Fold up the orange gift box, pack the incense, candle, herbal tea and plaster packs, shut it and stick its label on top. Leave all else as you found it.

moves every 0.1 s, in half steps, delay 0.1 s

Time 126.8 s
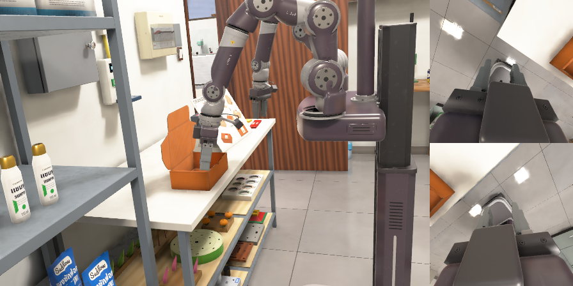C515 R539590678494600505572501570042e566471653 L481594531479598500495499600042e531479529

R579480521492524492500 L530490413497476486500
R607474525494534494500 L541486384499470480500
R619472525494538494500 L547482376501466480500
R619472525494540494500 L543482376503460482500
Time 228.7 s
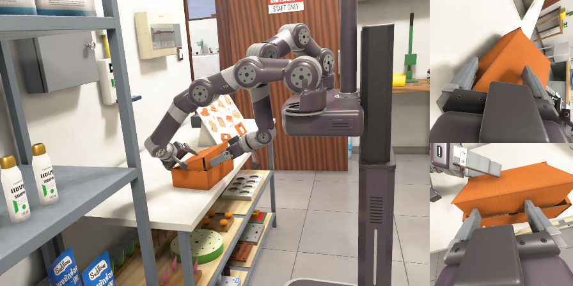C515 R489615612420546539544500590094e536519590 L459618624537553577577437506093e486541564

R520472497491500482500 L508514500
R516454509489500478500 L510512500
R507442524487502475494 L508512500
R495444532487502473500 L508512500500498498500
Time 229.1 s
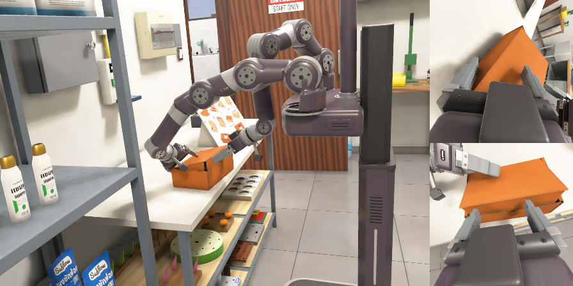C515 R492610612426557535543500590094e538508593 L459620624537553576578437506092e486542564

R490454534489500476491
R479480531493500486500
R473506523
R481510513
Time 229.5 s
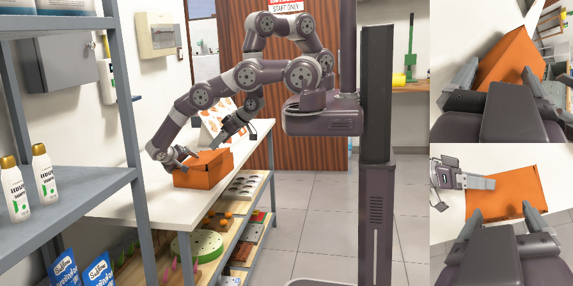C515 R489601618436570530543500590085e538492605 L460621624537553576577437507092e486543564

R494502502500500500500
hold
hold
hold
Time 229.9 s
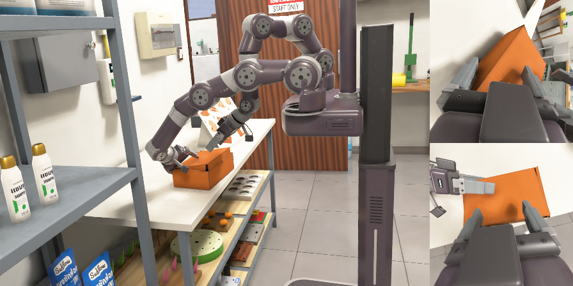C515 R486603620437571530543500590085e536494607 L460621624537553577577436507093e486543564

hold
R502498502
hold
R502498502
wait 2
R504518502 L496470498
R504536502 L490440494500500502496
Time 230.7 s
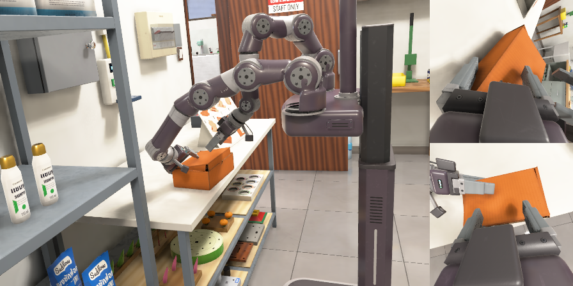C515 R486603620436571531543500590085e536494607 L460621624537553577577436507092e486543564

R504542500 L487422483
R506542500 L491416472500500500468
R504532500 L497426472
R504522500 L501444478
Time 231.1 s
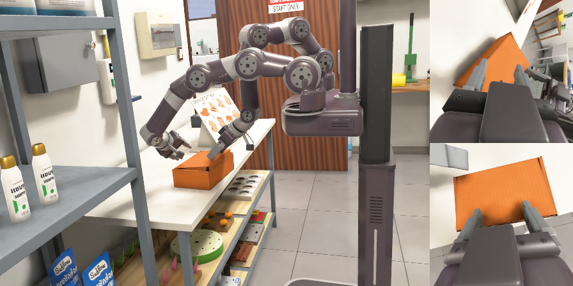C515 R486613620436571531544500590085e533502606 L457604619536553577577437507056e485528561

R504518502 L501468488
R504514502
R502508502
R502502500500498500500
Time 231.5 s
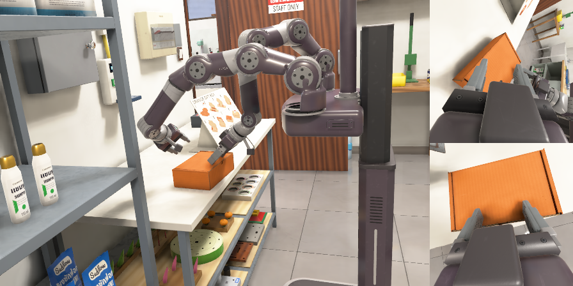C515 R487616620436571531544500590085e531506605 L457599617536553577577437507056e485522559

hold
hold
R502482502 L501498488502490498500
R502462502 L497496474508476494500
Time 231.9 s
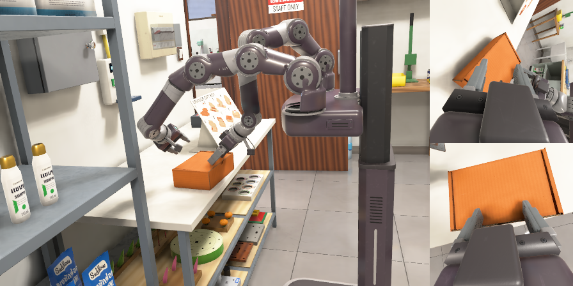C515 R487616620436571530543500590085e531507605 L457599617536553577577436508056e485522559

R502444500 L490494460520452495500
R502436508 L486494449526432499500
R506456546500504500500 L481496439516424505500
R510482590500510500500 L481500437500424510500
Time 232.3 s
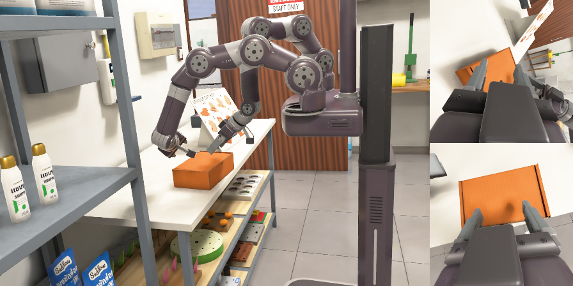C515 R487604622436571530543500590085e535496607 L454598607502540592568432528056e486516550

R515496615500516500500 L483506437483432515500
R519498623500520500500 L483508433469440515500
R523496621500522500500e496500544 L487508429461448516500e548452510
R529496619502524500500e498498580 L489508426453454516500
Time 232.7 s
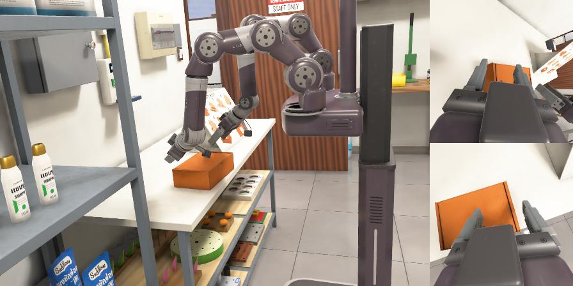C515 R490603647441571537554501584085e534494623 L449600592454550573551447568056e494506546

R535496621500524500500 L493506426447460514500
R539498620500524500500 L493504424444466510500
R545498614502524500500 L493504426446468504500
R551498612502524500500 L495504430452468500500
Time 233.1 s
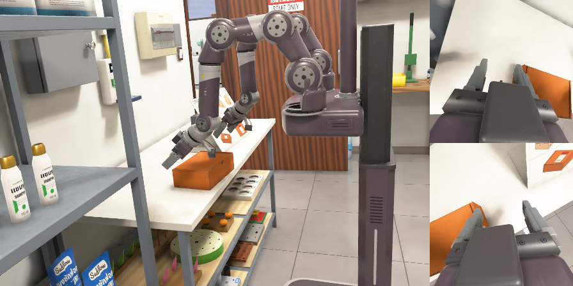C515 R497603673448572547567501574085e535493641 L448602574433566534531484594056e503497550

R559498608502524500500 L500500448472480499500
R565498603502524500500 L499498468490492500500
R572496599502524500500 L497498484
R578496595502524500500
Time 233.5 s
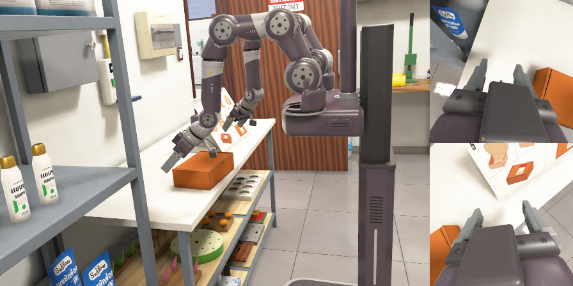C515 R509603696457571555579500562085e541493658 L447603564431571514520500598056e506495552

R586498588500524500500 L500496500500500500500
R592498582500524500500 L500496500
R597498576502526500500
R603498570502524500500
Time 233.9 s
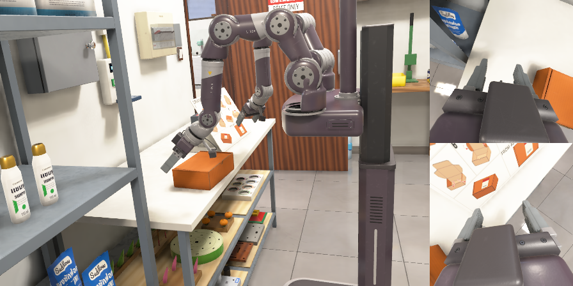C515 R525603713465572560587501549085e553493671 L447602564431571514520500598056e506495552

R607498563502520498500
R603496558502516498500
R584496542502510500500
R557498528
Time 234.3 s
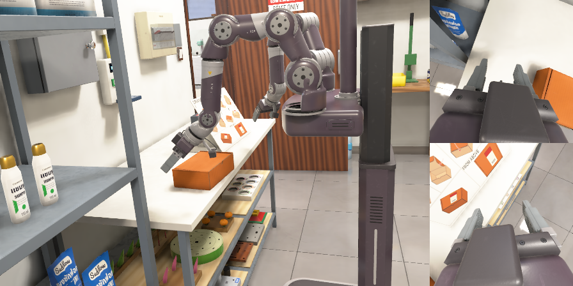C515 R550603729475571565594500535085e567493681 L447602564431571514520500598056e506495552

R531498513
hold
hold
hold
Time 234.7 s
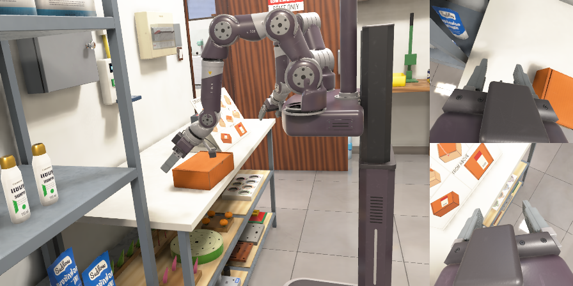C515 R556603732476571566594500535085e573493684 L447602564431571514519500598056e506495552

hold
hold
L502498496
hold
hold
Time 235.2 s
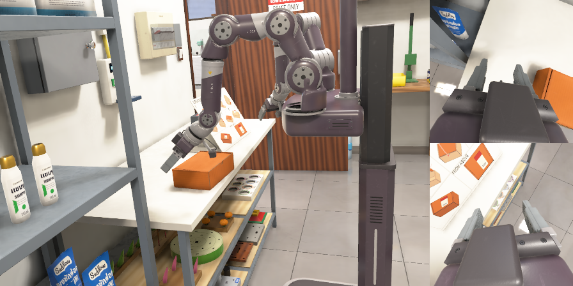C515 R556603732476571566594500534085e573493684 L447602564431571514520500598056e506495552

hold
B501498500
B502493500
B504486500
L502498502 B507478501
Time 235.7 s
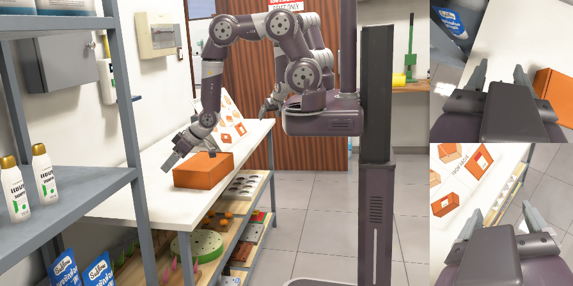C515 R555602733476571566594500534085e573493685 L447602565431571514520500598056e506495553

B510470501
B512463501
B514457501
B516451502
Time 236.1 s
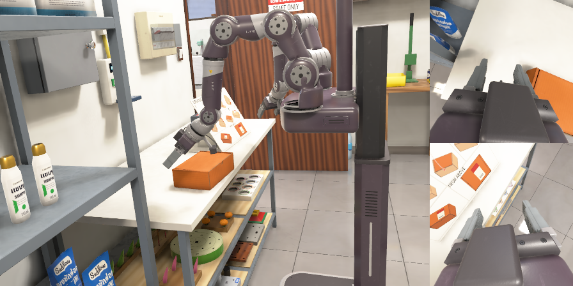C515 R556602743476571566594500535085e574493698 L448603575431571514519500598056e507495566

B517446502
B518442502
B520438502
B521436502
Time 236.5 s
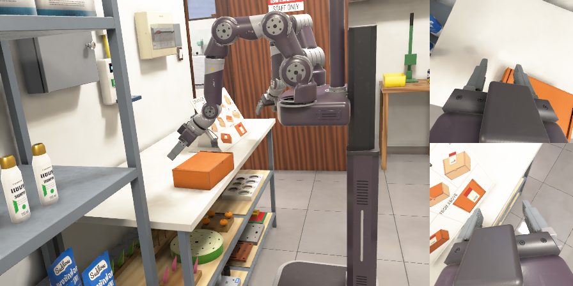C515 R556602767475571566594500535085e574493723 L449603598431571513519500598056e508495590

B521435502
B521434502
B521434501
B521435501
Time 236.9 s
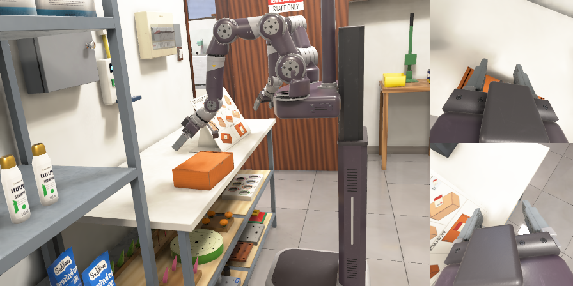C515 R556603801475571566593500536085e574493753 L450603631431571513518500598056e509495620

B520437502
B519440502
B518444502
B517448502
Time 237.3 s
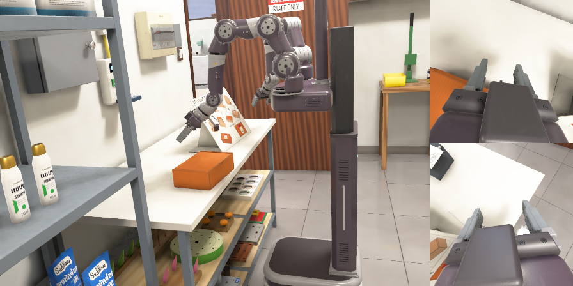C515 R556603830475571565593500536085e575493782 L451602660430571512518501598056e510495649

B515454501
B513461501
B510467501
B508474501
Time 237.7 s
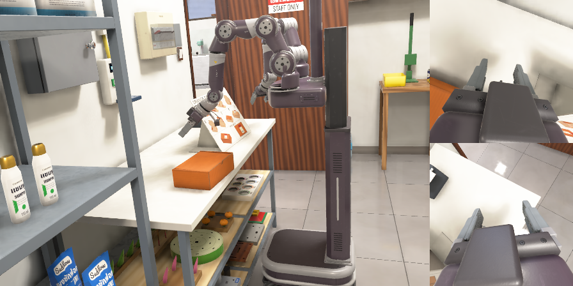C515 R556603852474571565593500537085e575493804 L452602681430571512517501599056e510495670

R502496496 B506482501
B504489500
hold
hold
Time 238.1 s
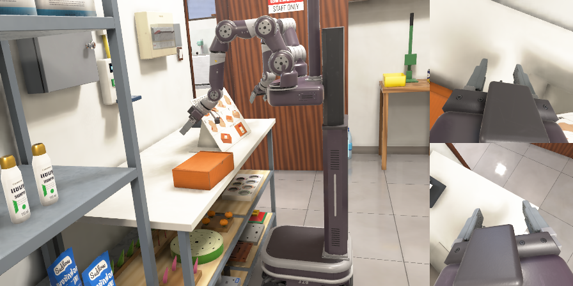C515 R556603860474571565593500537085e575493813 L452602690430571512517500599056e511495679

hold
hold
hold
hold
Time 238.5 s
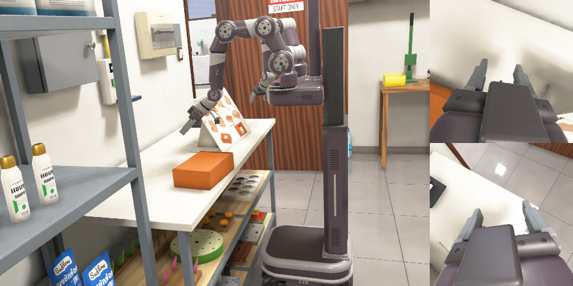C515 R556602860474571565593500537085e575493813 L452602689430571512517500599056e511495679

hold
hold
R486498497502492500460
R468500497504482498460
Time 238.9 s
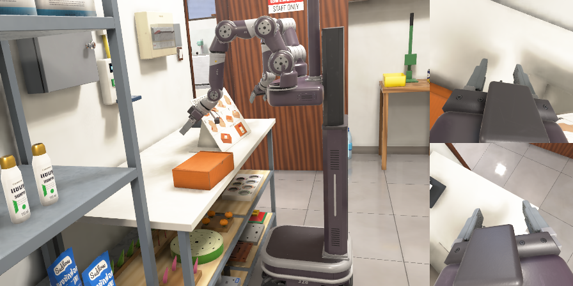C515 R556603860474571565593500537085e575493813 L452602690430571512517500599056e511495679

R450500498513462487460
R436500499525444479481
R432500497531436477500
R430498495535436478500
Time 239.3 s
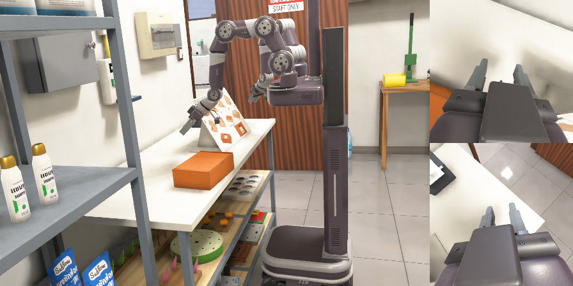C515 R545603860463567564579487560033e571496813 L452602690430571512517500599056e511495679

R432498493537438480500
R432498493539438482500
R432496493543440484500
R432496493547442484500
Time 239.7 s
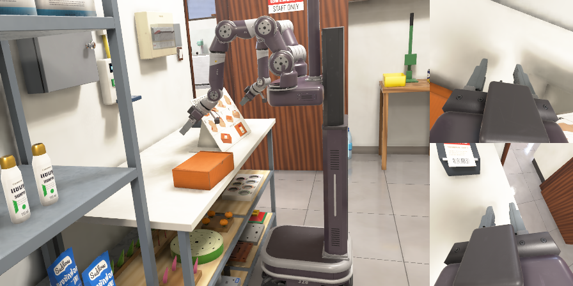C515 R529603859444558559540457581033e568502815 L452602690430571512517500599056e511495679

R432498491549444486500
R432498491552446490500
R434500491554448492500
R437504489556448494500
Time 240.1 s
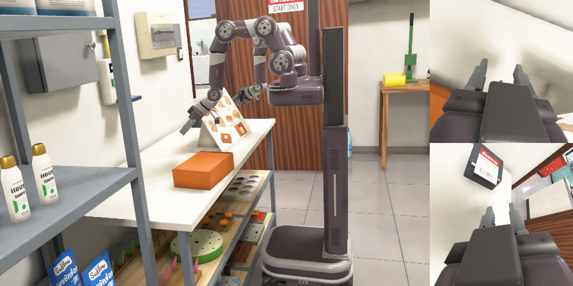C515 R514603858426544551502426567033e565510816 L452602690430571512517500599056e511495679

R442510491558452495500
R446516494558458497500
R454532498550466500500
R466542501538476502500
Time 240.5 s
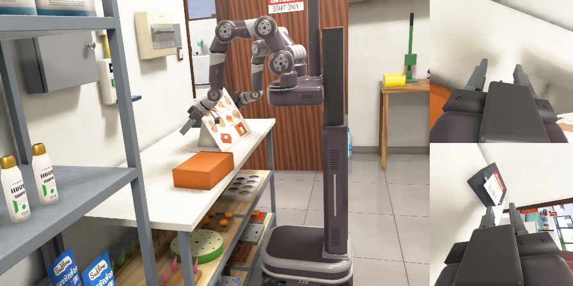C515 R500606857412529537481406527033e562523818 L452602690430571512517500599056e511495679

R478538503520488503500
R486526503506496502500
R496514498
hold
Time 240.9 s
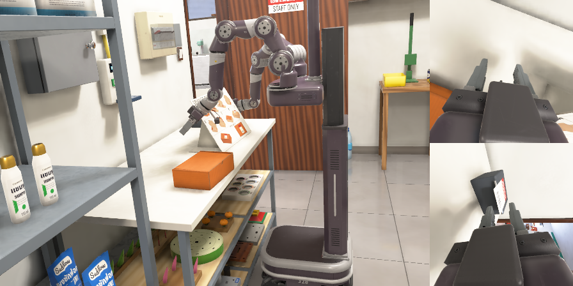C515 R494614858407521530480402507033e561537820 L452602690430571512517500599056e511495679

R502498498
hold
R498498500
R486504505
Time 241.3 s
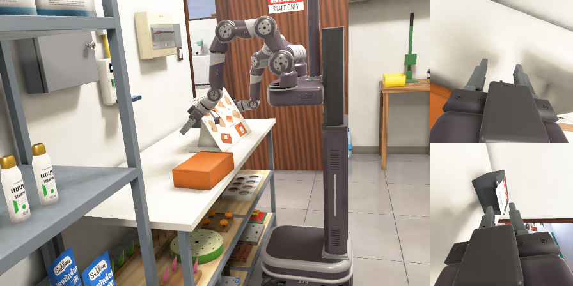C515 R494615858407521531480402507033e560538820 L452602690430571512517500599056e511495679

R474510507
R470510507
R470508507
R474508507502500500500
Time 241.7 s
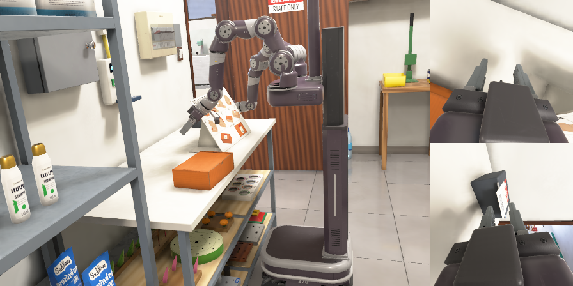C515 R489617859407521530480402507033e558541819 L452602690430571512517500599056e511495679

R476506507502500500496
R478504505500500500500
R482504505
R490500502
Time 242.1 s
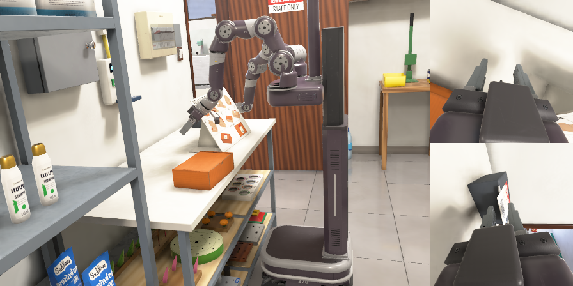C515 R483619861407521530480402507029e555545818 L452602690430571512517500599056e511495679

hold
hold
R502498498500500500472
hold
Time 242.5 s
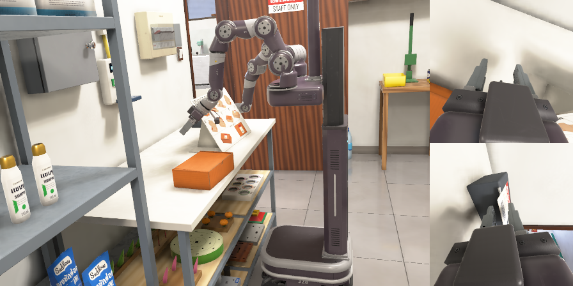C515 R481619862407521530480402507029e555546818 L452602690430571512517500599056e511495679

hold
hold
hold
hold
